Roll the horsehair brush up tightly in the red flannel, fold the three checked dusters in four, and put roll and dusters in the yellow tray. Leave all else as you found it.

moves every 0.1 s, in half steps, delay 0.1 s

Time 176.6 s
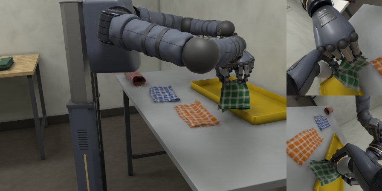C518 R580588548532591526470484594000t515540625i522556624m506553627r490543556l478542551e537540447 L596588553518598506474499597000t514460624i524452625m506450625r490457556l478458551e552541649

R527504599508500496500e552510575 L529502601504498496500
R527502599508500496500 L527504603504498496500
R527502599508500496500 L527504603504500496500
R525504601508500496500 L529504601502500496500e461488552
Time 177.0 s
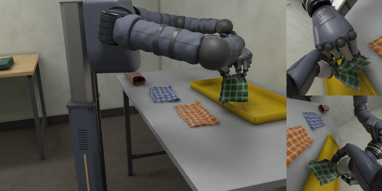C518 R586588569534589531470480593000t515540625i520556624m506553627r490543556l478542551e547542464 L603588575521597509473497596000t514460624i524451625m506450625r490457556l478458551e544540662

R525504599508500496500 L529504601502500496500
R527502599508500496500e527512589 L529502603504500496500
R527502599508500496500e521512593 L529504603504498496500
R527506599508500496500e513518593 L527506601504498496500
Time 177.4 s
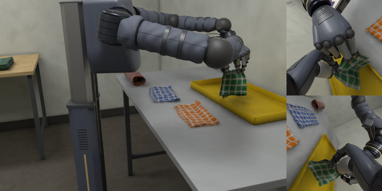C518 R593588594536586536468475592000t515540624i520556624m506553627r490543556l478542551e553545484 L609588599525596511472496596000t514460624i524451625m506450625r490457556l478458551e535538672

R525512597508500496500e505526596 L527512599504500496500
R518532575510500497500e492544577 L522532577506500498500
R510556546514500499500e478564549 L514556547508500500500
R505566518516500501500e471572528 L507566522508500500500
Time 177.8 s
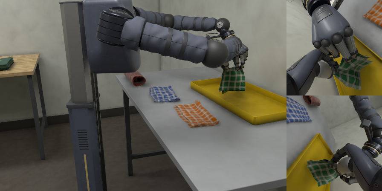C518 R597593610536584541468470590000t515540624i520556624m506553627r490543556l478542551e552554500 L613593615526596513472494596000t514460624i524451625m506450625r490457556l478458551e531539675

R502562502514500501500e473564513 L502560506506500500500
R503548484508502502500 L505546486504500500500
R508534464 L512532463
R515528445 L517526447
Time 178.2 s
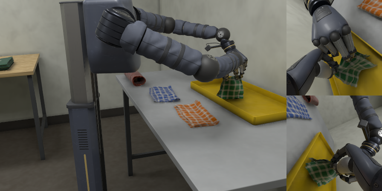C518 R599605608535581547469463587000t515540624i520556624m506553628r490543556l478542551e547564500 L615605614526595517472491596000t514460624i524451625m506450625r490457556l478458551e534543672

R519530435 L519526439
R519530433 L521528435
R517530435 L521528437
R517530437498500498500 L519528439
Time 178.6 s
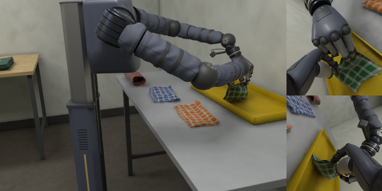C518 R602610596535581547469463587000t515540624i520556624m506553628r490543556l478542551e545569493 L619610602525595517472490596000t514460624i524451625m506450625r490457556l478458551e541547663

R517532437494500498500e492504468 L519528439498500498500
R517530437492500498500e496498470 L519528437496500498500
R519530435492500496500e497498472 L521528437496500498500
R519530437490500497500 L521528439494500498500
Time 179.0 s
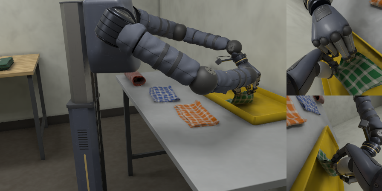C518 R607617582536582544468467589000t515540624i520556624m506553628r490543556l478542551e543569487 L623617587526595515472493596000t514460624i524451625m506450625r490457556l478458551e547552653

R517530437486500497500 L519528439494500496500
R517530439482500495500 L517528441492500496500
R515528443476500491500 L517524445488500495500e514520457
R514524451476500491500 L516522453488500495500
